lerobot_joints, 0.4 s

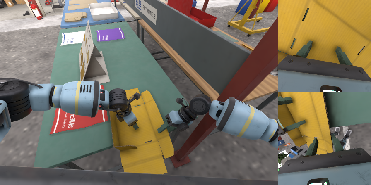R joints 70 42 -77 101 91 -62 30, 404 -102 839, -16 55 -82, 25 -78 -58, 45. L joints 92 25 -106 97 -113 57 -156, 462 57 817, 14 -19 -97, -82 -58 0, 80. Torso joints 477. Base. Camera 141 3 1395, 67 3 -75, 5 -100 0
{"right_j1.pos": 69.7, "right_j2.pos": 42.5, "right_j3.pos": -76.7, "right_j4.pos": 100.7, "right_j5.pos": 91.1, "right_j6.pos": -61.7, "right_j7.pos": 30.1, "right_grip.pos": 41, "left_j1.pos": 92.2, "left_j2.pos": 25.5, "left_j3.pos": -105.6, "left_j4.pos": 96.6, "left_j5.pos": -112.5, "left_j6.pos": 57.5, "left_j7.pos": -156.2, "left_grip.pos": 72, "t1.pos": 476.6, "forward.pos": 0.0, "left.pos": 0.0, "turn_left.pos": 0.0}

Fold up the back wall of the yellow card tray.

{"right_j1.pos": 71.0, "right_j2.pos": 41.2, "right_j3.pos": -76.0, "right_j4.pos": 101.8, "right_j5.pos": 91.9, "right_j6.pos": -62.8, "right_j7.pos": 32.2, "right_grip.pos": 38, "left_j1.pos": 91.3, "left_j2.pos": 25.1, "left_j3.pos": -106.1, "left_j4.pos": 95.6, "left_j5.pos": -113.4, "left_j6.pos": 56.7, "left_j7.pos": -156.1, "left_grip.pos": 72, "t1.pos": 475.9, "forward.pos": 0.1, "left.pos": 0.2, "turn_left.pos": 0.0}
